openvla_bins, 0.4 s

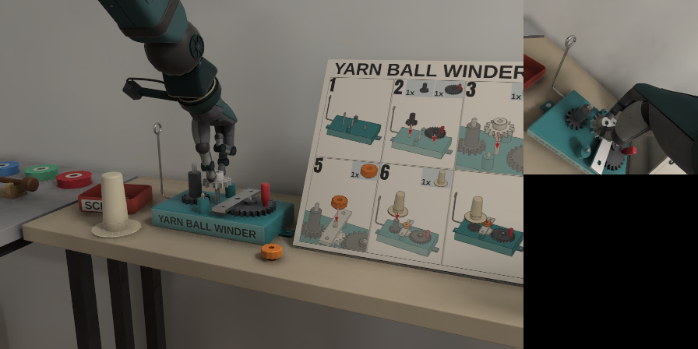R -73 -7 873, 3 95 31, 45 -29 85, 8, tips 15 30 124, 15 61 125, 7 45 62. Base. Camera 1062, -2 -96 -27

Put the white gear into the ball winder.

128 136 130 128 128 128 0 128 128 128 128 128 128 128 128 128 128 128 128
